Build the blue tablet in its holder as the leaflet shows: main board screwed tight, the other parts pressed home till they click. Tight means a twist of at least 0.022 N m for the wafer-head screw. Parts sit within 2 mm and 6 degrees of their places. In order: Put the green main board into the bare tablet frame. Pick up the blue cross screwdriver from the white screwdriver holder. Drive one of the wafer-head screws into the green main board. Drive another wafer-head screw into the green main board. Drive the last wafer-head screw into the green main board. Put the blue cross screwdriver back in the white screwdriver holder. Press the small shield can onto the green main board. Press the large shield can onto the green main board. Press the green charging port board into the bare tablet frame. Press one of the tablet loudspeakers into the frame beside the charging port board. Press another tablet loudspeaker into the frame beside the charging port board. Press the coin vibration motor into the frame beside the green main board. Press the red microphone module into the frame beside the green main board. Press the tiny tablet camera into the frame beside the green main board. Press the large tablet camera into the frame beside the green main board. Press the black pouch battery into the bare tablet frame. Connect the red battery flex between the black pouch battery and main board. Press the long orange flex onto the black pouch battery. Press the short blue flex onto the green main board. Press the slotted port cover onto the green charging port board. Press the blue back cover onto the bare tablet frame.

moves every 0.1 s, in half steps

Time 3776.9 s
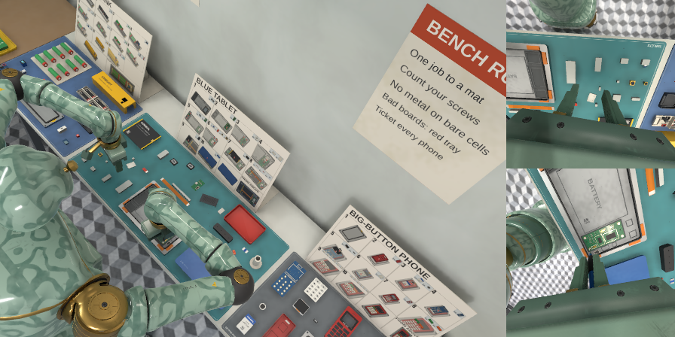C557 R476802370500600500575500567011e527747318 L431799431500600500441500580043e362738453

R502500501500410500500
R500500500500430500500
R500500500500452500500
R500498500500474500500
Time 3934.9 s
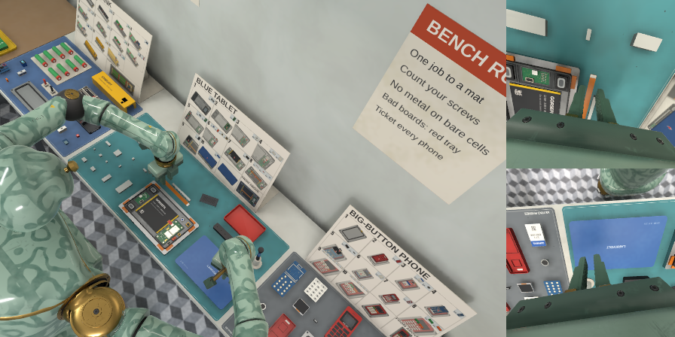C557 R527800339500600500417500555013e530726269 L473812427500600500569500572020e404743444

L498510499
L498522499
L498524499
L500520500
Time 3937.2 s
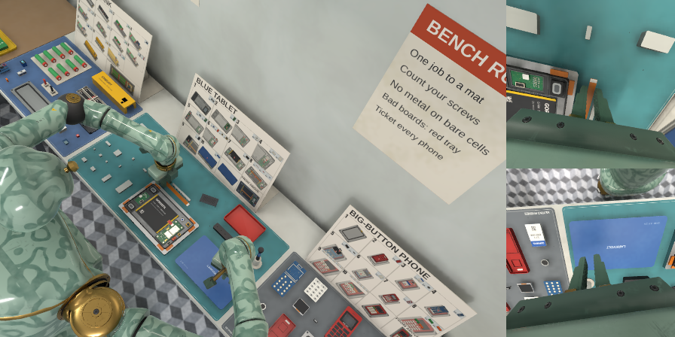C557 R527800339500600500417500555013e530726269 L472818427500600500569500572014e404746443

hold
hold
hold
L500500500500500500496
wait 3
L499500497500500500497
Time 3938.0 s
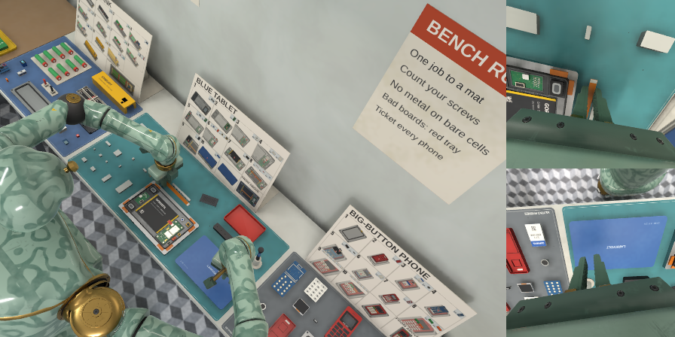C557 R527800339500600500417500555013e530726269 L473818427500600500569500572011e404746443

hold
hold
L500500500500500500508
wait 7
L500494500
L499486497
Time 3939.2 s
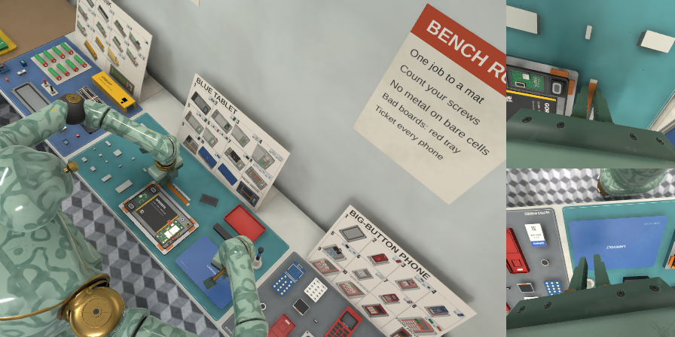C557 R527800339500600500417500555013e530726269 L473817427500600500569500572012e404746443

L494466489
L484450476
L467454449
L455472422
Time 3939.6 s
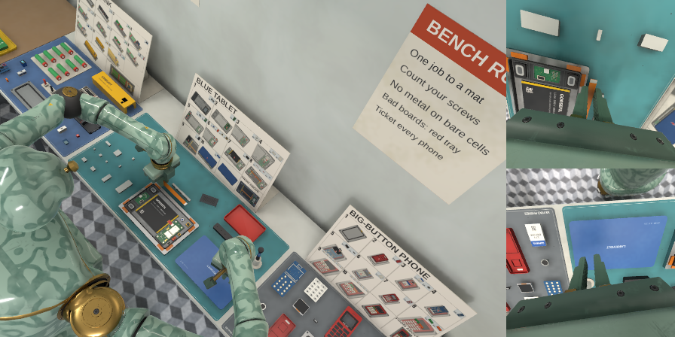C557 R527800339500600500417500555013e530726269 L469809421501600500569499572012e402741445

L448492408
L449506411
L459522433
L476530459
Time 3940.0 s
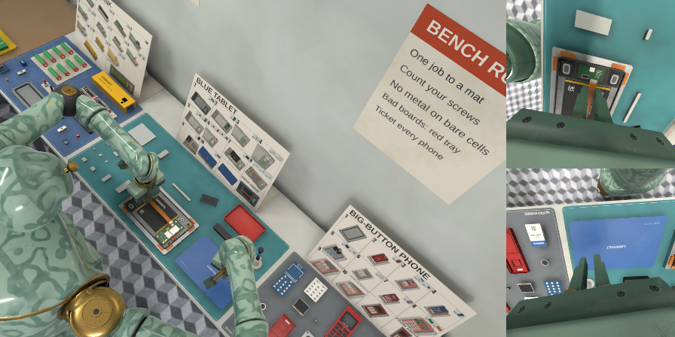C557 R527800339500600500417500555013e530726269 L460810404500600501569499572012e402741445

L490520483
L496506494
hold
hold
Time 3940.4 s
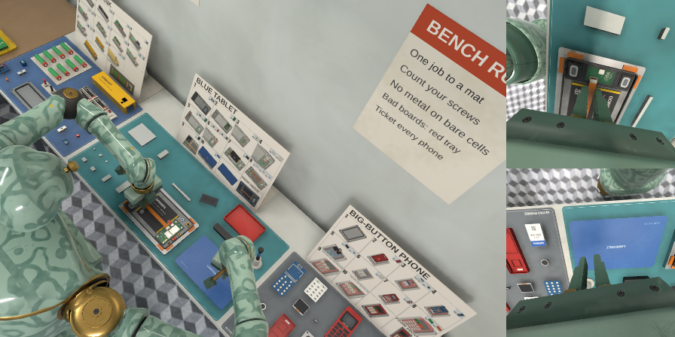C557 R527800339500600500417500555013e530726269 L459813402500600500569500572012e402742445

hold
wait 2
L500504500
L500506500
L500506500
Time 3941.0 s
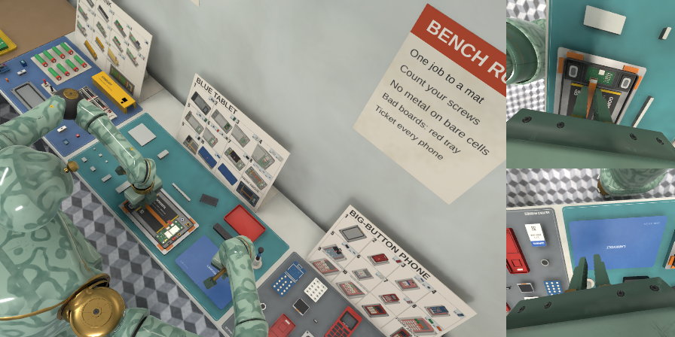C557 R527800339500600500417500555013e530726269 L459813402500600500569500572012e402743444

L500504500501502498514
L500502500501500498506
hold
L500496500500500500500
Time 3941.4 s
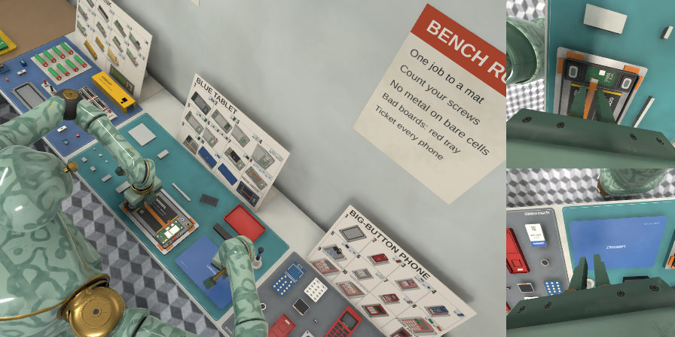C557 R527800339500600500417500555013e530726269 L459814402501600500569499572018e402743444

L501492498
L510490487
L522492473
L541494450
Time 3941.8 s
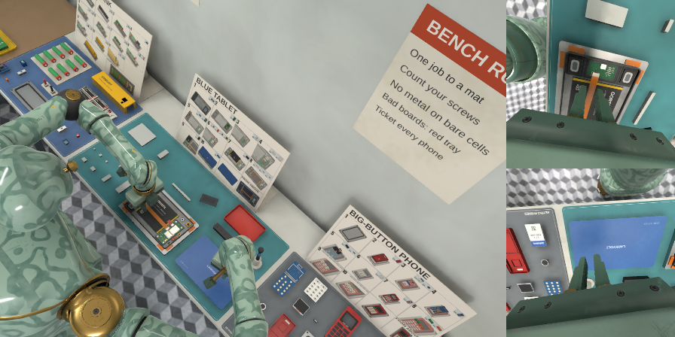C557 R527800339500600500417500555013e530726269 L461812399501600500569499572018e405742443

L555498432
L558498425
L553500431
L537502453
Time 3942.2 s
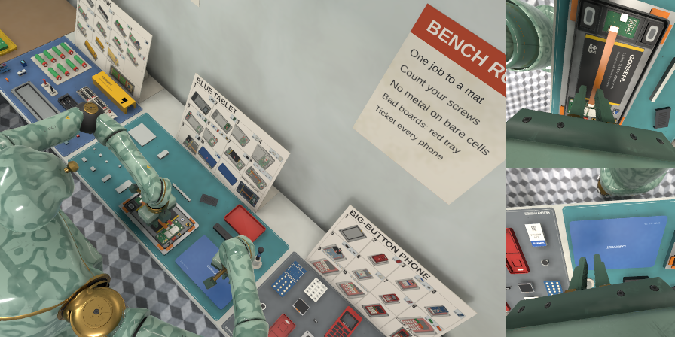C557 R527800339500600500417500555013e530726269 L473812385500600500569500572018e420743432

L521504472
L509502489
L502500494
L500502500
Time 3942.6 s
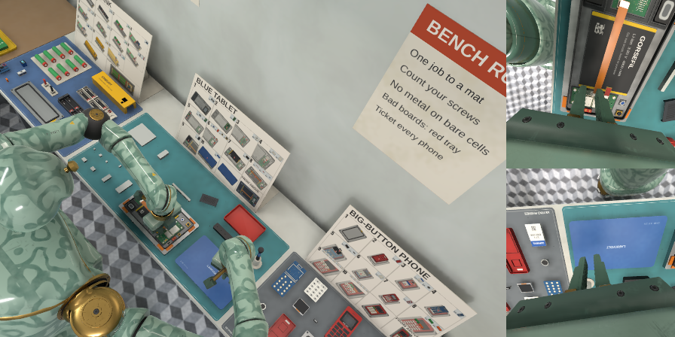C557 R527800339500600500417500555013e530726269 L476813381500600500569500572018e423743429

L500506500
L499506502
L498504499
hold
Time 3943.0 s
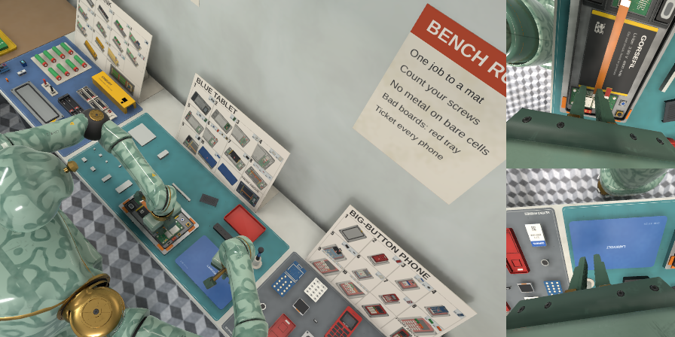C557 R527800339500600500417500555013e530726269 L476813381501600500569500572018e423744429

hold
L498504499
hold
hold
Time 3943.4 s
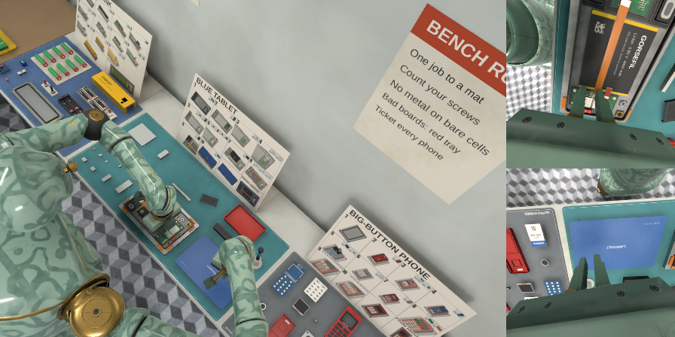C557 R527800339500600500417500555013e530726269 L476813381501600500569499572018e423744429

L498500499
L497494501
L491492511
L483490525
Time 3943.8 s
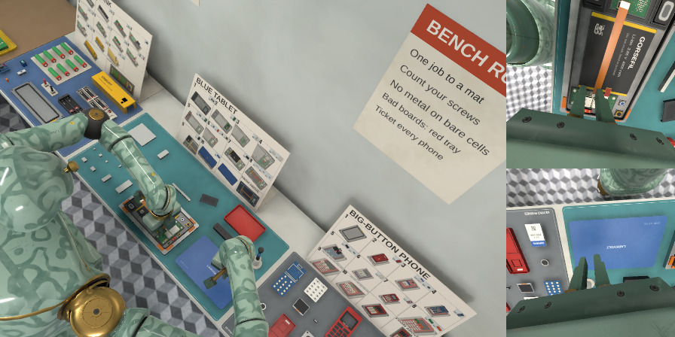C557 R527800339500600500417500555013e530726269 L475813382501600500569500572018e422743430

L468494545
L454498563e441502547
L446500575
L446500577
